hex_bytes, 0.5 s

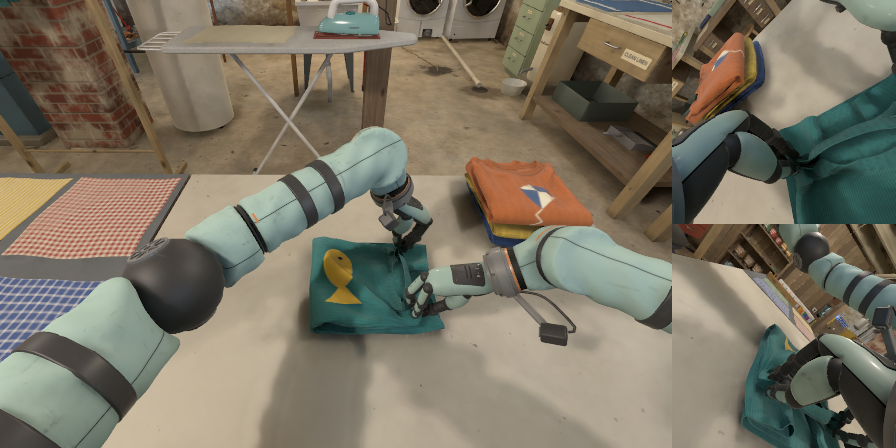R 125 420 248, -34 94 5, -93 -34 13, 0, tips 13 31 105, 20 43 106, 6 43 106. L 119 420 378, -17 98 -5, -94 -18 -30, 0, tips 11 -32 105, 18 -43 105, 3 -42 104. Base. Head 0 28. Camera 452, 0 70 72, 100 0 0

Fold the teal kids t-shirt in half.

7FA7D9800800800800BCE7E166A86A81B9708497F692082E80B7CF80F800800800B837E099986880D69C8447FF6F3827800800800800800
